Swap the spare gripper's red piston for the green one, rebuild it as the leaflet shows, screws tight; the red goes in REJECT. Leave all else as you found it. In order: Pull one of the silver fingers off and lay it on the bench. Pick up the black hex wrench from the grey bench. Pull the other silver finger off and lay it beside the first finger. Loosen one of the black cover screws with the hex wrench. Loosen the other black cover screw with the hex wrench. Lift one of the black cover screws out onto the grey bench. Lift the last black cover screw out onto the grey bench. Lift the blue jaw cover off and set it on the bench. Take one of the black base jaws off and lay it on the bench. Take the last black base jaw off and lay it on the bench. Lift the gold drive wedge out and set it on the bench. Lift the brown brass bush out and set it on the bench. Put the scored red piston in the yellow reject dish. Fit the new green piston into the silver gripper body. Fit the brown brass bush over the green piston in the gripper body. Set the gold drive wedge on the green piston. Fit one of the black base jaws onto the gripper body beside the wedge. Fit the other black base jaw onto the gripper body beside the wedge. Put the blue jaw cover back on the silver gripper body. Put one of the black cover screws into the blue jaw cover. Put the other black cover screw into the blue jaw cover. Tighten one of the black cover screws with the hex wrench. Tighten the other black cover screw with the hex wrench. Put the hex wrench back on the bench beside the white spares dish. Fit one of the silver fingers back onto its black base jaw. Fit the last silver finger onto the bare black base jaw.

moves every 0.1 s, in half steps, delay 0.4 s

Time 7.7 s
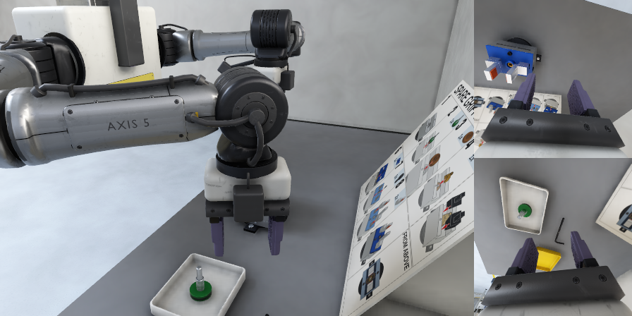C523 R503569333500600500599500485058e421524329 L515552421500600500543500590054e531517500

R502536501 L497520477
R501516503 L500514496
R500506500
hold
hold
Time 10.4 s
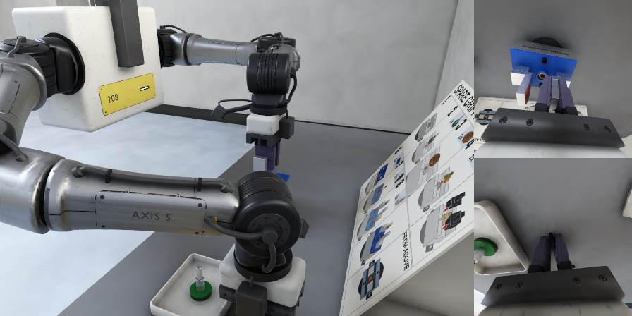C523 R506595328500600500591500459008e425536332 L513570403500600500544500590011e525526484

hold
R501482503 L500488500
R499456502e500472496 L499474502
R499428502503492499500e492462493 L500450507
R496420502504482498500 L501438522
R490430508506464494500 L503460558
R485446514510450492500 L502484592
R481462517513438489500 L502502608e533498594
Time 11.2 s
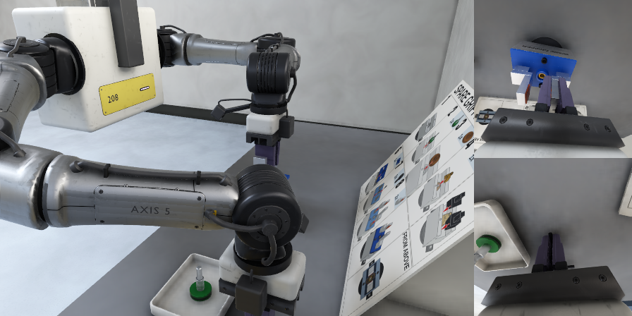C523 R506589329500600500592500460004e424532331 L513567404500600500544500590011e525523485

R479466516514430488500 L500510602
R476470516513426487500 L501528582
R475474518514424485500 L500548563
R475478518512422479500 L500570539
R475478518511422477500 L500586519
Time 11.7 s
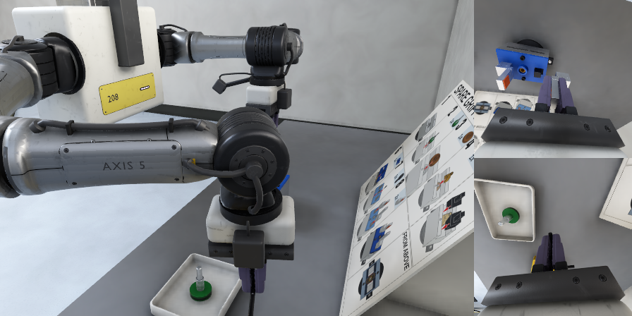C523 R503575331505600508600495493004e419528329 L514560420500600499544500590011e531521500

R475478518509422473500 L499598506
R475476518508422470500 L499596502
R475478518508424467500e464498495 L500570500
R475478518507426465500e468496495 L502538501
R477474519506426462500e465498496 Le500500500
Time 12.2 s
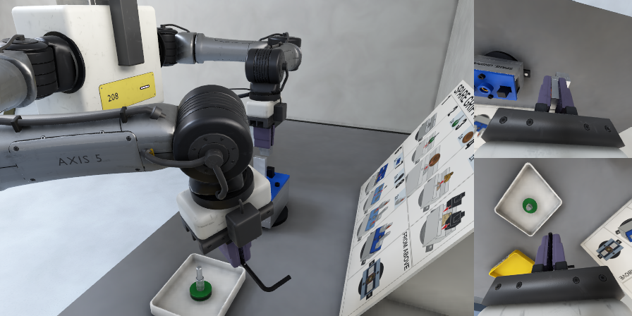C523 R496568336511596525575475561004e408528327 L514576434500600500544500590011e534532514

R477476519504428461500
R475476518504428458500 L500500500
R475478518503430455500
R475476518501432452500
R475476518499434451500
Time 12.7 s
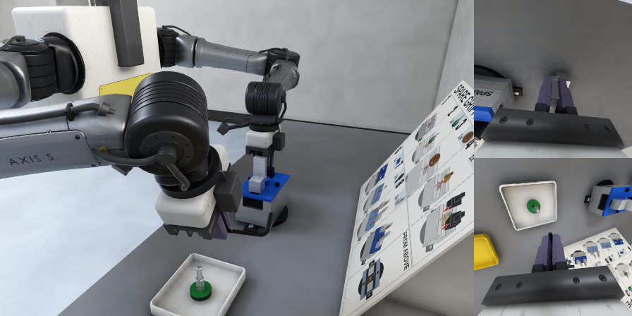C523 R490562341518590539518458589004e401528326 L514589434500600500544500590011e533537514

R475476518499434451500
R475476518498436448500
R478478517499444451500
R480480514499454455500
R488486509498468468500
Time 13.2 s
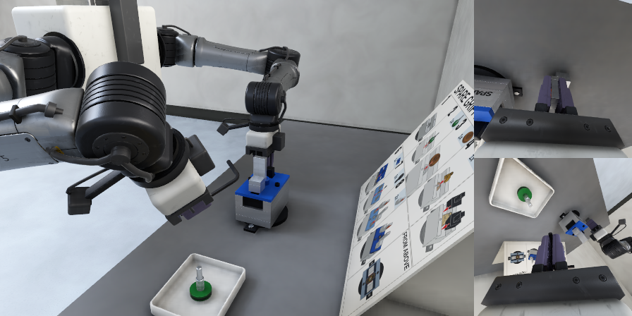C523 R484556345524581553447465577004e392529325 L514589434500600500544500590011e533537514

R492494505498480480500 L500500500500500500513
R496496502
hold
R500500500500500500500
hold
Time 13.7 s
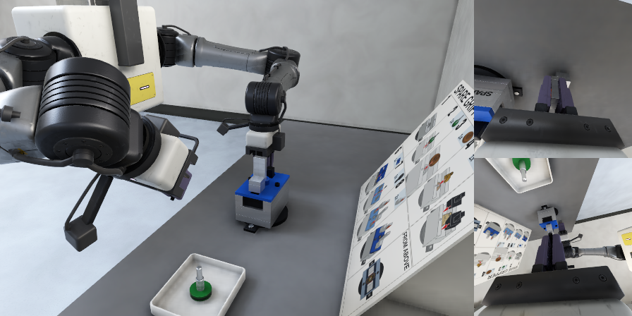C523 R478551349528571564410497543004e385530326 L514589434500600500544500590011e533537514

hold
hold
hold
L500476500
L500448500
L503418499
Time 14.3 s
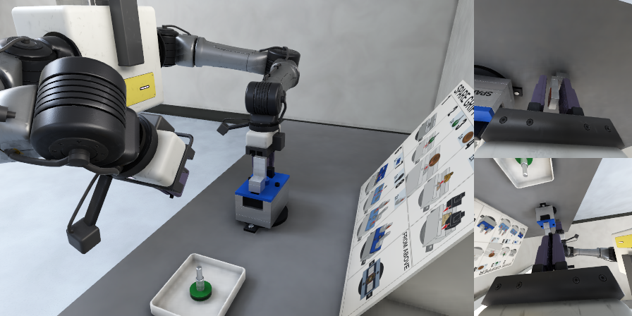C523 R478550350529571564409500541004e384530326 L514589434500600500544500590024e533537514

L501400498
L500396493
L497404482e500442477
Re500498500 L494426459e493450456
L491448437
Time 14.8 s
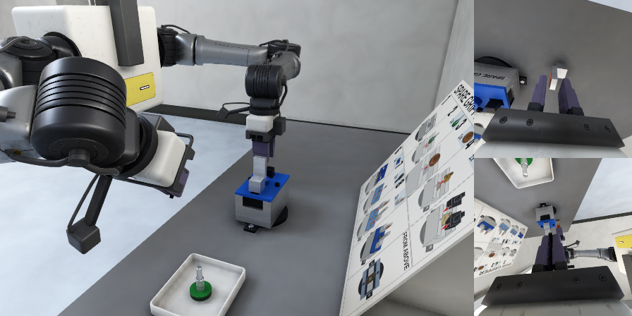C523 R478550350529571564409500541004e384530326 L514574434500600500544500590024e534529514

L489474412
L488490398
L486500390
L486504390
L489514405
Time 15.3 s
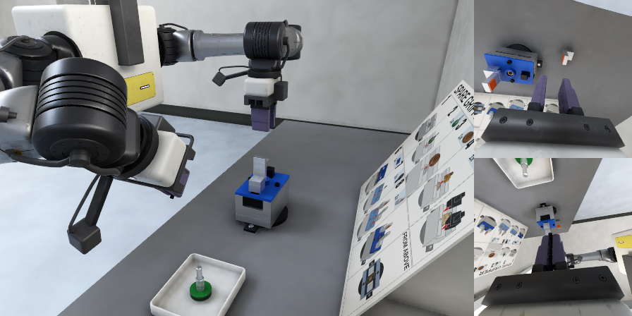C523 R478550350529571564409500541004e384530326 L512557425500600500544500590024e533519506

L491528425
L496550456
L498562483e492526486
L501556498
L502538501
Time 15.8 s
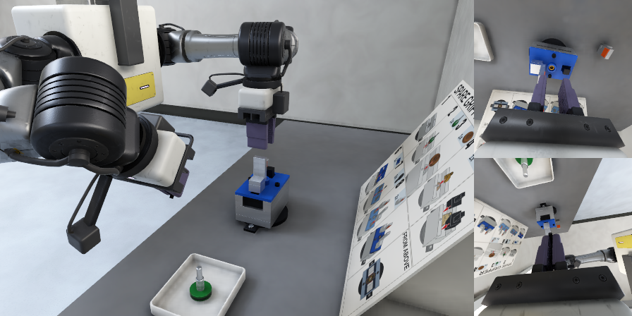C523 R478550349529571564409500541004e384530326 L509559397500600500544500590024e521519477

L502518501
hold
hold
L500500500500500500476
hold
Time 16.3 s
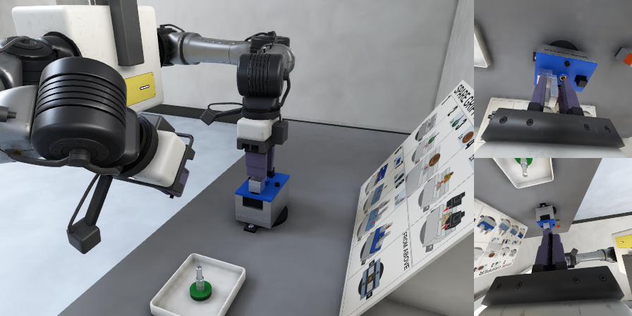C523 R478550350529571564409500541004e384530326 L509570394500600500544500590024e520524475

hold
hold
hold
hold
hold
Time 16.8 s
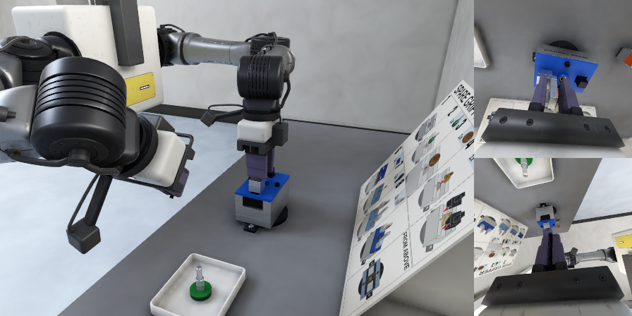C523 R478550350529571564409500541004e384530326 L509570394500600500544500590018e520525475

hold
L500490500
L500476500
L502454504
L508438514
L521458543
L535480571
L544496591e543496588
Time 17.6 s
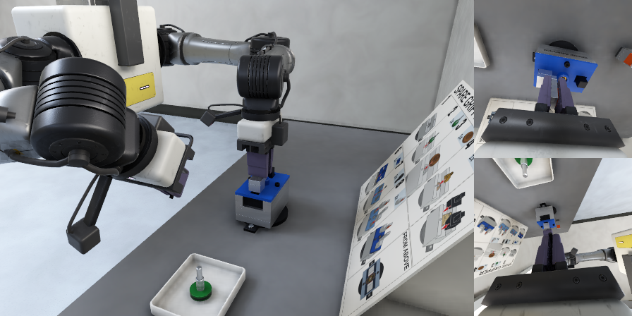C523 R478550350529571564409500541004e384530326 L509567395500600500544500590011e520523476

Re503494499 L545500594
L542506587
L539514576
L529536561
L520552544
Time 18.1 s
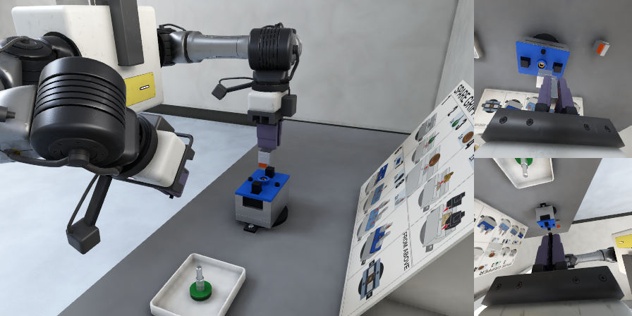C523 R478551350529571564409500541004e384530326 L516560410500600500544500590011e529520493

L512572523
L507584509
L502592504
L501590503
L500562500
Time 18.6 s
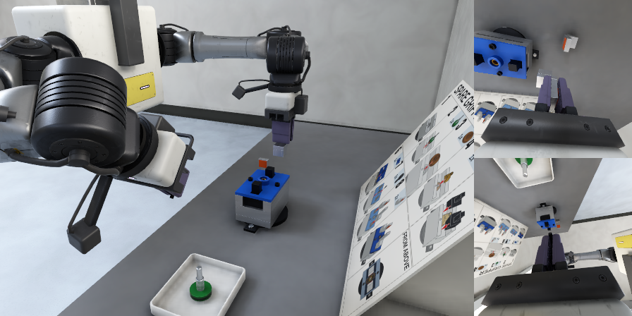C523 R478550350529571565409500541004e384529326 L524566426500600500544500590011e533524507

L498532499500500500513
L501510498
hold
hold
hold
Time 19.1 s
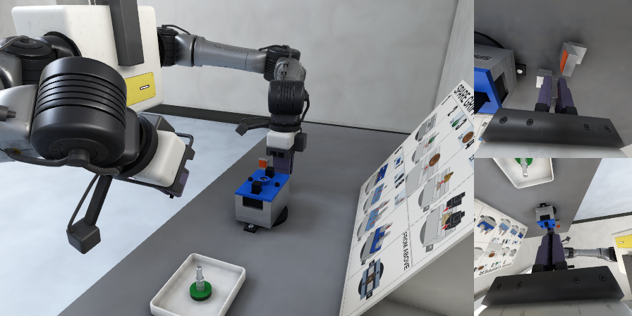C523 R478550350529571564409500541004e384529326 L525588427500600500544500590011e532536508

hold
hold
hold
R507500520 L500478500
R514500543 L500452500500500500503e504468500
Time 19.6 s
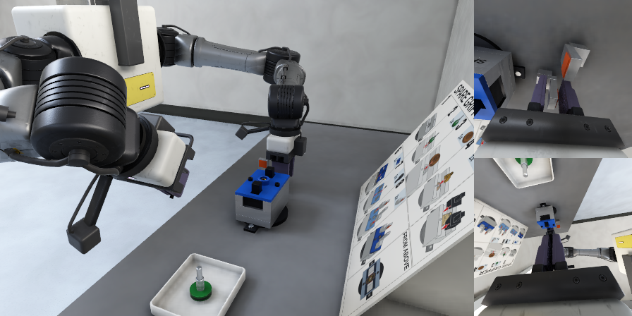C523 R478550350529571564409500541004e384529326 L525589427500600500544500590024e532537508

R524502570 L500420500e506448501
R529502584 L500404500
R531502593 L495404497495500501500
R532502595 L487414495488500505500
R532502595e553506501 L479426492481498509500
R532502595 L473434491476498514500
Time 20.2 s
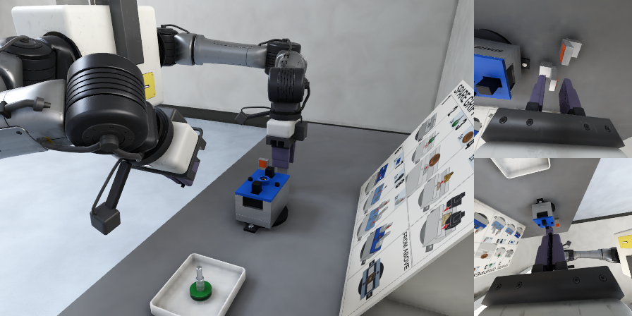C523 R482551362528571564409500541004e389531326 L525575427500600500544500590027e533528508

R530500594 L468442488470498515500
R530502592 L464448486468500516500
R526502585 L462452485465500516500
R523500572501500498500 L462454485465498516500
R517500550 L461452484465498516500
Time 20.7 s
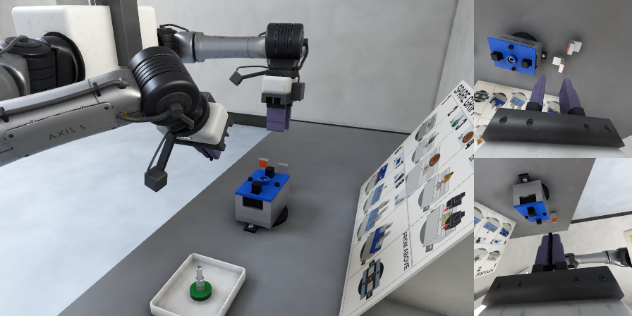C523 R491551387528571564409500541004e403533326 L519555425492598482542520589027e534523513

R511500529e525496505 L461452484464498518500
R504500514 L461452484462498517500
L464456486465498516500
L473464491474500513500e500514516
L481476493483500509500
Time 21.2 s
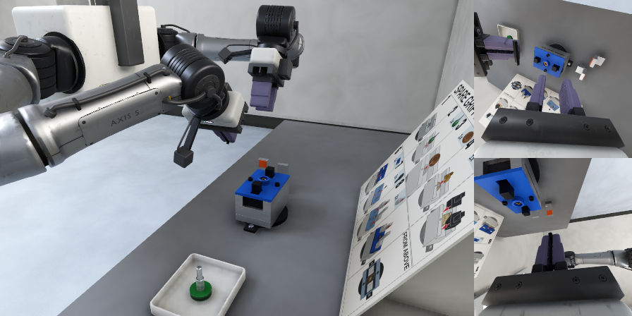C523 R496552403529571565409500541004e415535329 L510544421480587455536549579027e535527518

L490488497491500504500
hold
hold
hold
hold
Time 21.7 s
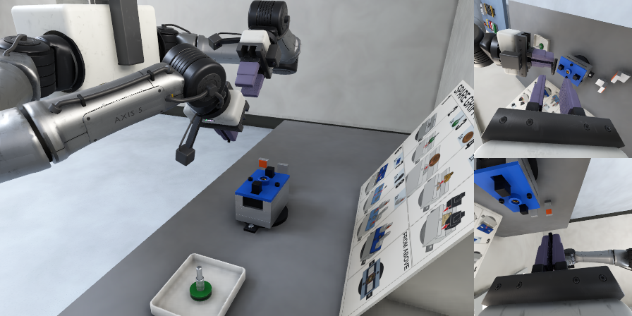C523 R496552404529571565409500541004e416534329 L503535418472571436529570565027e534531522

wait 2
L494514487
L488530472
L484542460
L482542459
L484536468
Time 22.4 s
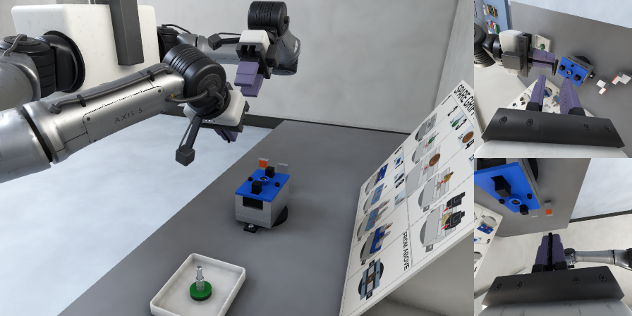C523 R496552404529570565409500541004e416534329 L502535418472571436529570565027e534532521

L492524479
L496512491
hold
hold
L500500500500500500473
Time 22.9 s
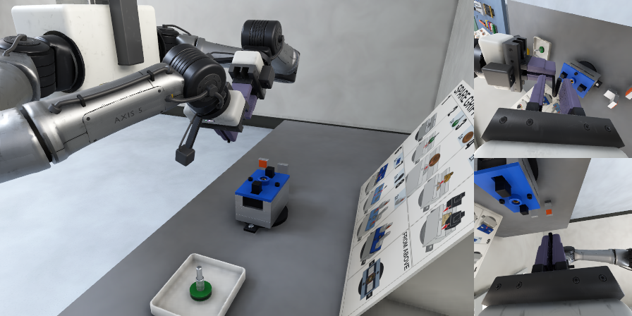C523 R496552404529571565409500541004e416534329 L499545409471571436529570565027e533537514

hold
hold
hold
hold
hold
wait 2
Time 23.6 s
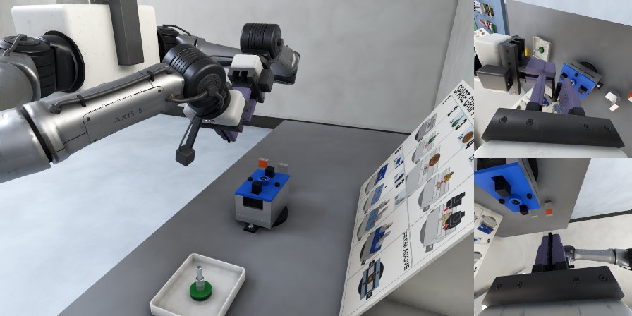C523 R496552404529571565409500541004e416534329 L498545409472571436529570565019e533537513

hold
hold
R500500500500500500518
hold
hold
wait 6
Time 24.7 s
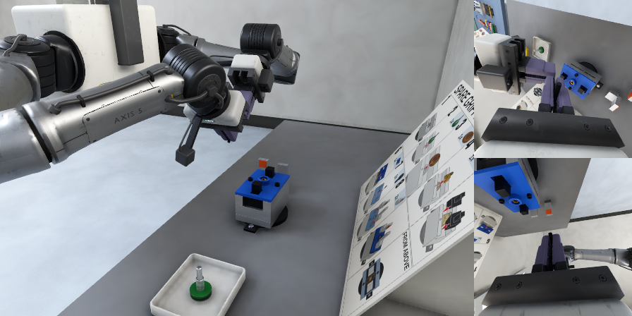C523 R496551404529570565409500541004e416534329 L498545409471571436529570565005e533537513

hold
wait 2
R495484485
R486468469499500502500
R479456448499506506500
R475458436496512514500
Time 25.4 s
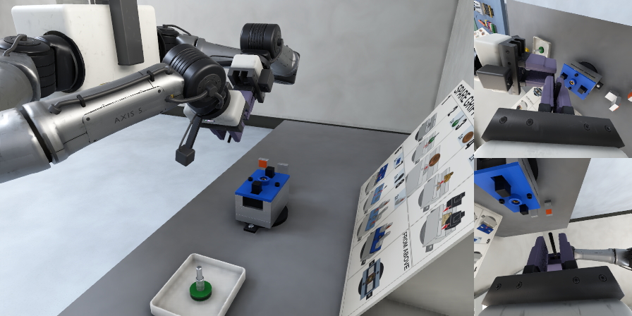C523 R496551404529570565409500541022e416534329 L498545409472571436529570565005e533537513

R475474432494524526500
R478496436490534536500 L500500500499502497500
R479508437489544542500 L501500498498512487500
R479514437486548543500 L502502497499526474500
R480516435485552542500 L503504495498544460500
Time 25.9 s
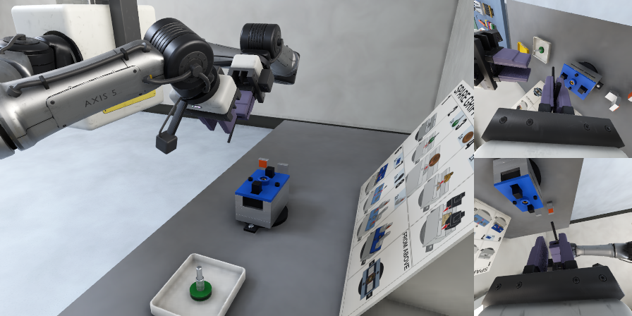C523 R491543391527575561413492549022e408529327 L498545409471571436529570565005e533537513

R480516435483554541500 L506506494496558447500
R480514435483554536500 L506506494497564445500
R480514435482556534500 L506506494499566446500
R480516435479558532500 L504506493500568449500
R479514437478558529500e490484497 L506506494499570451500e497466473
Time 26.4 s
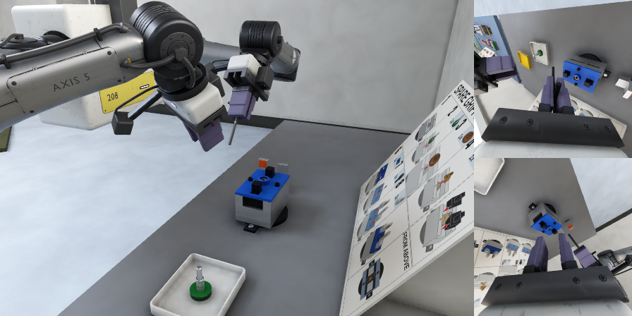C523 R486546376520588543444474579022e404525326 L499546408473576441557562554005e533535511

R479514437479558525500e487486499 L506506494501574452500
R479512437476558521500e487488499 L506506494501574454500
R481512442478552517500 L504506493504576458500
R486510450480546514500 L506506494504576461500
R491506464485534510500 L506504494506578466500
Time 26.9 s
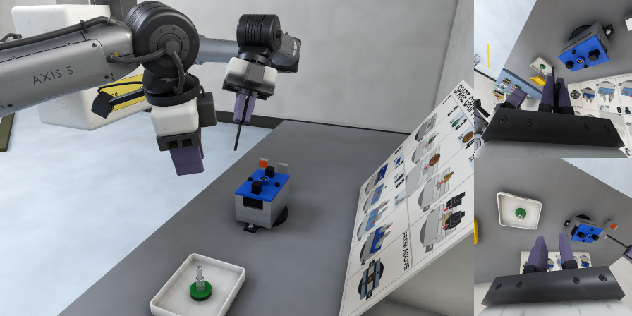C523 R481549359508598520498480598022e401521325 L500548406480587454597524503005e532528504

R493504480490520506500 L505504496507580472500
R496502491495508501500 L503506495509582477500
L503506495509582480500
L503506495509582480500
L506506494509582480500
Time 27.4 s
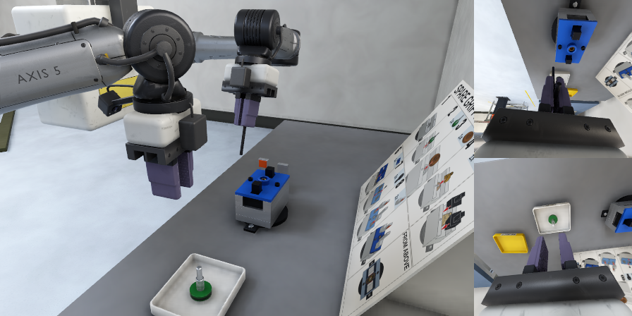C523 R477552347500600501539499592022e399520325 L502549405485594470579494439005e530522497

L506508494509580480500e484482468
L506508494509580480500e485482470
L506508494507576481500e486482473
L506510494507570483500
L505512496505550487500
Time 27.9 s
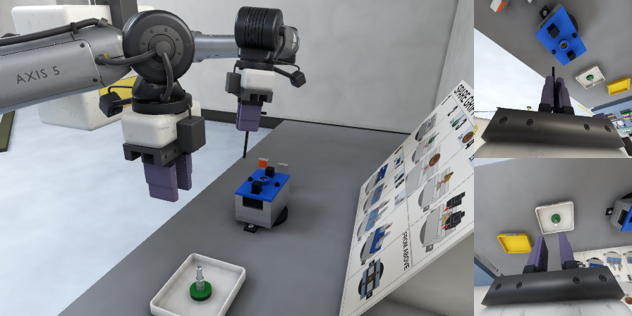C523 R477552346500600500540500592022e399520325 L503551403489599491509492401005e526519486

L504508498502530492500
hold
L500502500501504498500
L500500500
hold
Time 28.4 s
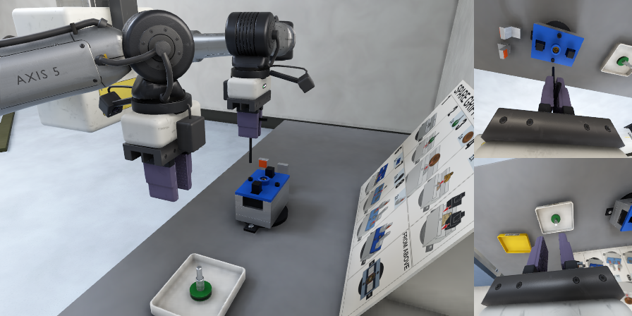C523 R477552346500600500540500592022e399520325 L504554402500600500458500409005e523516481

hold
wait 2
L504516509
L506532517
L508534518
L505524515
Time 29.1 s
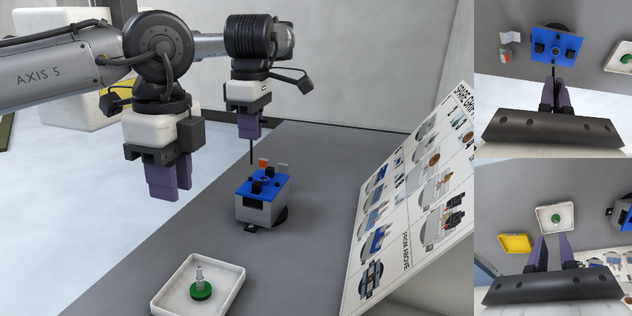C523 R477552346500600500540500592022e399520325 L504554402500600500456500410005e523516481

L503514506
hold
hold
hold
hold
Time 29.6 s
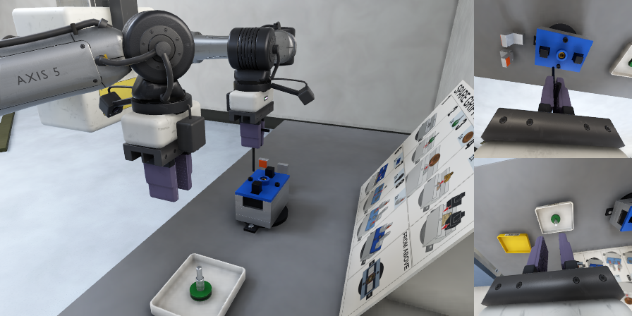C523 R477552346500600500540500592022e399520325 L506560406500600500456500410005e525520485

L500502500
L500506500
L500508500
L500508500
L500508500
L500508500
L500506500
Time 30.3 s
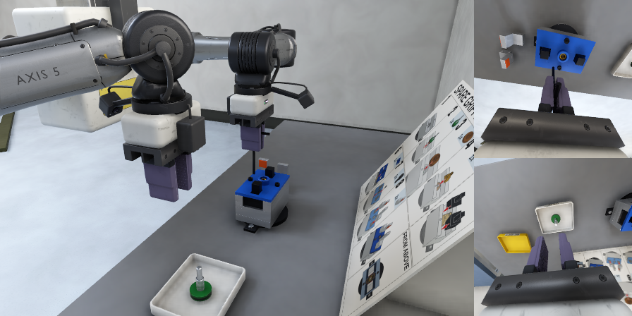C523 R477552346500600500540500592022e399520325 L506562406500600500457500410005e525521485

L500506500
L500508500
L500510500
L500500500
hold
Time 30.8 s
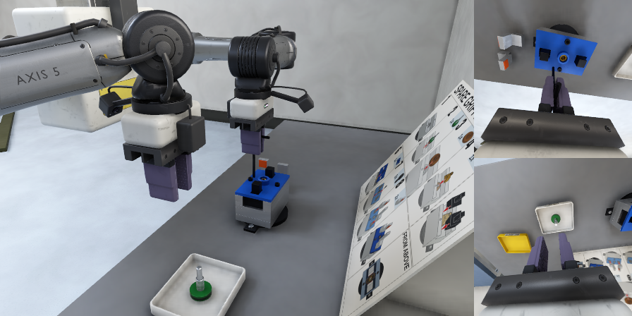C523 R477552346500600500540500592022e399520325 L506563405500600500456500410005e525522485

hold
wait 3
L499484502
L496472500
L491482488
L488500477
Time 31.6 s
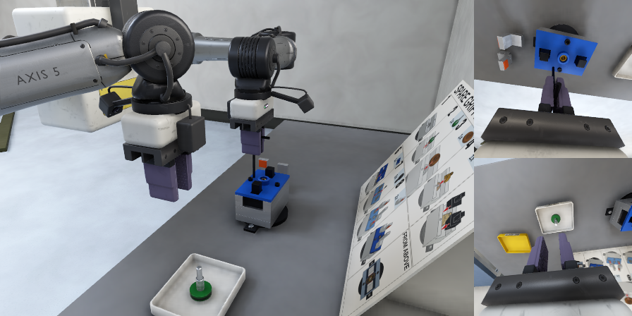C523 R477552346500600500540500592022e399520325 L506563405500600500457500410005e525522485

L491510481
L495510492
L500512500500502500500
L500512500
L500510500499490502500
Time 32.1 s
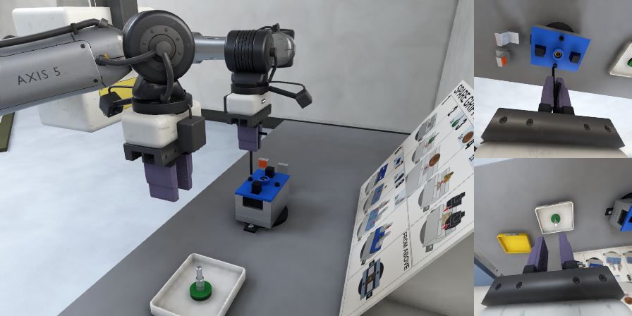C523 R476552346500600500540500592022e399520325 L504561402500600500456500410005e524521481

L498504499499478502500
L500504500500480500500
hold
hold
hold
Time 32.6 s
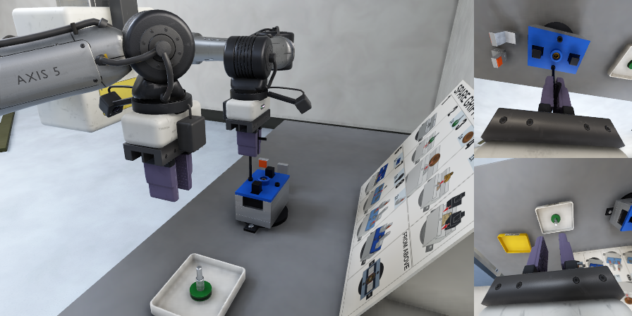C523 R477552346500600500540500592022e399520325 L504563402500600500462500407005e524522481

L498504499500456500500
L498504499500414500500e500500500
L499504497500394500500
L499504497500392500500
Re502500501 L501504498500392500500e500500500
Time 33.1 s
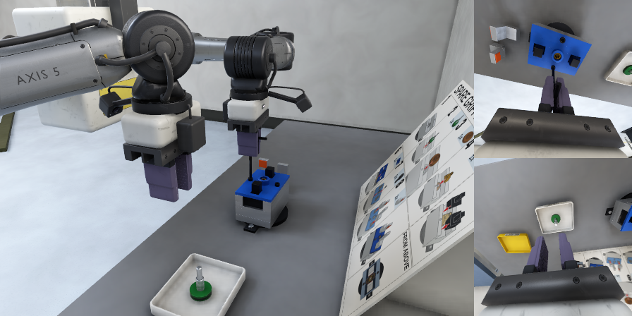C523 R477552346500600500540500592022e399520325 L504563402500600500468500405005e524522481

L501504498498392499500
L501504498500394500500
L501504498500392500500
L501504498500392500500e501500503
Re498506499 L502504501498392499500
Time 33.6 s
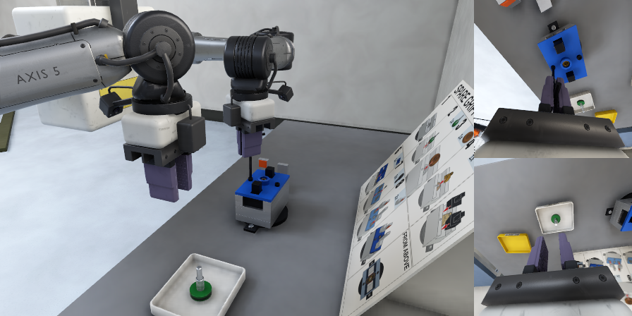C523 R477552346500600500540500592022e399520325 L504563402500600500565500424005e523522481

L502504501498392499500
L502504501500392500500e501500503
L502504501499392502500
L502504501499392502500
L502504501500394500500
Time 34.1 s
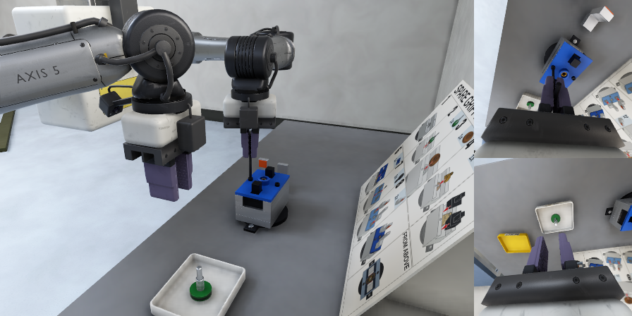C523 R477552346500600500540500592022e399520325 L504563401500600500600500499005e523522481

L499504502500394500500e500496500
L499504502500394500500
L499504502500392500500
L499504502500392500500
L499504502500394500500
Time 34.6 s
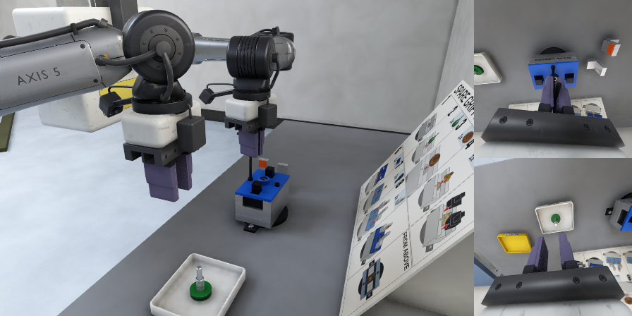C523 R477552346500600500540500592022e399521325 L505562402500600500550500587005e523522481

L498504503498394499500e502498504
L498502503498400499500
L499496502500440500500
L500488500502492501500
L500488500500550500500
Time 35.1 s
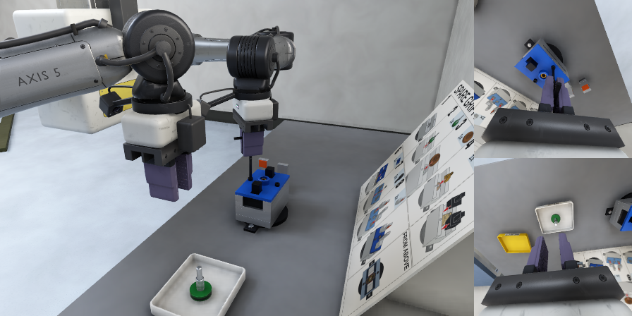C523 R477552346500600500540500592022e399521325 L505562402500600500458500591005e524522482

L501494498500592500500
L501498498500612500500e500500500
L499498497500618500500
L499500497500618500500
Re500502500 L499502497500616500500e498500496
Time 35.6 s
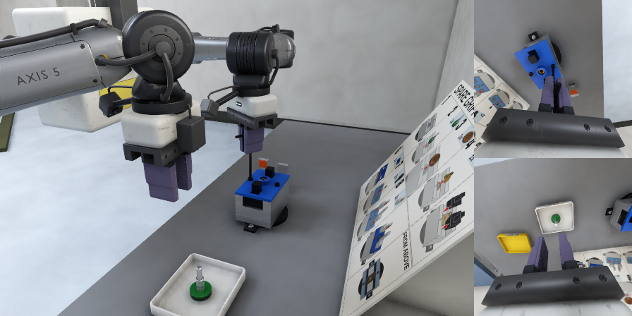C523 R477552346500600500540500592022e399520325 L505561402500600500465500594005e524521482

L499500497500616500500
L498500499500616500500
L497500498500618500500
L498500499500618500500e499498497
Re500502500 L498500499501616498500
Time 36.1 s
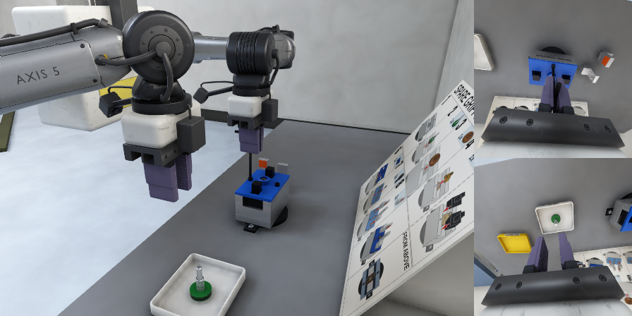C523 R476552346500600500540500592022e399520325 L505561402500600500563500577005e523521481

L498500499501616498500e498494496
L497502501500616500500
L497498501500618500500
L499498502500618500500e502498501
L499500502500618500500
